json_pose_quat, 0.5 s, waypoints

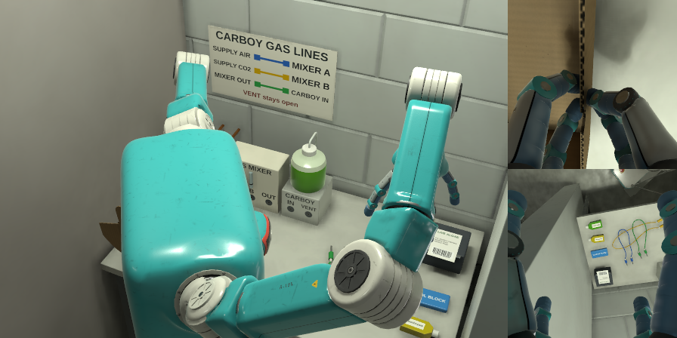R 362 -211 708, 0 0 -100, 0 100 0, 126, tips 0 -73 123, 72 0 123, 0 72 123, -72 0 123. L -9 448 75, -1 0 -100, -22 97 0, 2, tips 0 -1 120, 15 0 123, 0 -17 123, -9 0 121. Base. Camera -12 -948 1426, 12 77 -63, 99 -16 -2
{"right": {"position": [0.362, -0.211, 0.708], "rotation": [0.001, 0.000, -1.000, 0.000], "gripper": 0.126, "thumb": [0.000, -0.073, 0.123], "index": [0.072, 0.000, 0.123], "middle": [0.000, 0.072, 0.123], "ring": [-0.072, 0.000, 0.123]}, "left": {"position": [-0.009, 0.448, 0.075], "rotation": [0.005, 0.112, -0.994, 0.000], "gripper": 0.002, "thumb": [0.000, -0.001, 0.120], "index": [0.015, 0.000, 0.123], "middle": [0.000, -0.017, 0.123], "ring": [-0.009, 0.000, 0.121]}, "base": [0.000, 0.000, 0.000]}

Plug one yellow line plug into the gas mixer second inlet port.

{"right": {"position": [0.362, -0.210, 0.708]}, "left": {"position": [-0.020, 0.449, 0.062], "rotation": [0.006, 0.100, -0.995, -0.001], "gripper": 0.000, "thumb": [0.000, -0.015, 0.109], "index": [0.002, 0.001, 0.116], "middle": [-0.001, -0.003, 0.117], "ring": [0.004, 0.000, 0.114]}}
